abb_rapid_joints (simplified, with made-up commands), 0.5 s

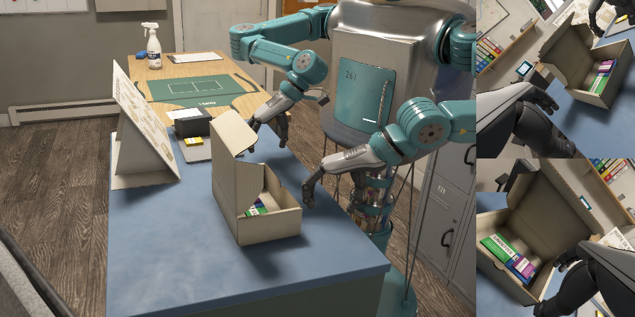R joints 89 9 -93 105 48 -105 107, 459 -11 991, -1 -8 -100, 96 -28 1, 70, tips 15 4 125, 21 89 125, 4 89 125. L joints 71 67 -70 100 90 -45 -13, 530 288 1002, 10 -9 -99, -75 65 -14, 61, tips 15 -9 124, 21 -85 125, 4 -85 125. Torso joints 341. Base. Camera 1042 739 1430, -49 -75 -45, -83 55 0
T_ROB_R: MoveAbsJ [88.9,9.2,-93.4,104.6,48.1,-104.7,107.0], v10, fine, tool0;
T_ROB_R: g_MoveTo 70.1;
T_ROB_R: Set_thumb [15.0,4.0,124.7];
T_ROB_R: Set_index [20.9,89.2,125.4];
T_ROB_R: Set_middle [4.4,89.0,125.2];
T_ROB_L: MoveAbsJ [71.3,66.8,-69.8,100.2,89.9,-45.3,-13.2], v10, fine, tool0;
T_ROB_L: g_MoveTo 61.3;
T_ROB_L: Set_thumb [15.1,-8.5,124.3];
T_ROB_L: Set_index [20.7,-84.5,125.0];
T_ROB_L: Set_middle [4.0,-85.1,125.3];
Set_torso [340.7];
Set_base [0.0,0.0,0.0];

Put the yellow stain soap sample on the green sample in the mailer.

T_ROB_R: MoveAbsJ [89.4,37.5,-94.7,125.7,45.1,-96.0,104.4], v300, fine, tool0;
T_ROB_R: g_MoveTo 70.4;
T_ROB_R: Set_thumb [15.2,3.7,124.6];
T_ROB_R: Set_index [20.9,89.7,125.2];
T_ROB_R: Set_middle [4.4,89.1,125.2];
T_ROB_L: MoveAbsJ [71.4,66.8,-69.7,100.2,89.8,-45.3,-13.1], v10, fine, tool0;
T_ROB_L: g_MoveTo 61.8;
T_ROB_L: Set_thumb [15.2,-8.2,124.3];
T_ROB_L: Set_index [20.6,-84.7,125.0];
T_ROB_L: Set_middle [4.0,-85.3,125.3];
